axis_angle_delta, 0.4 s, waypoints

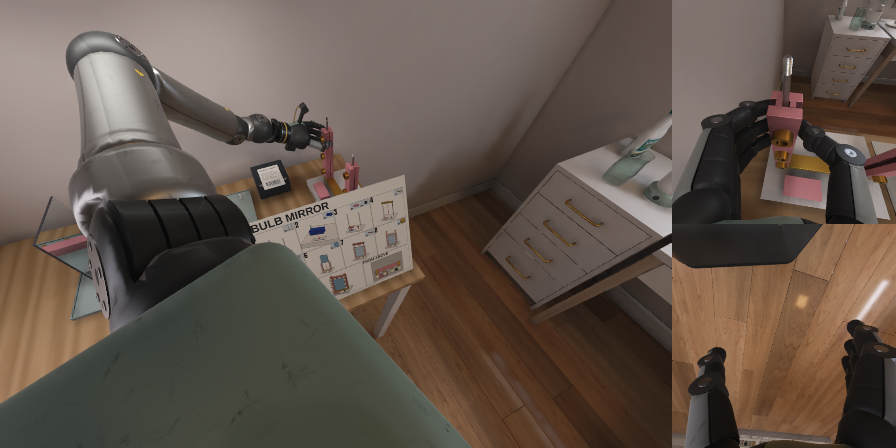R 92 -351 371, 0 -12 -99, 100 4 -1, 126, tips 0 -79 143, 23 77 145, 0 78 144, -23 78 145. L 566 639 968, 87 -18 -46, -22 -97 -4, 23, tips 0 21 144, 23 -20 146, 0 -20 146, -23 -20 146. Base. Head 49 53. Camera 102 58 1485, 40 45 -80, 75 -66 0

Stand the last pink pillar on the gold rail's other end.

right position: 0.0 0.0 0.0; thumb: 0.0 -0.1 -0.1; index: 0.0 0.0 0.0; middle: 0.0 0.0 0.0; ring: 0.0 0.0 0.0
left position: -0.1 0.0 0.0; rotation: 0.20 0.76 -0.62 0.2; gripper: 2.8; thumb: 0.0 0.2 0.0; index: 0.0 -0.2 0.0; middle: 0.0 -0.2 0.0; ring: 0.0 -0.2 0.0
base: 0.0 0.0 0.0
head: -0.1 0.0
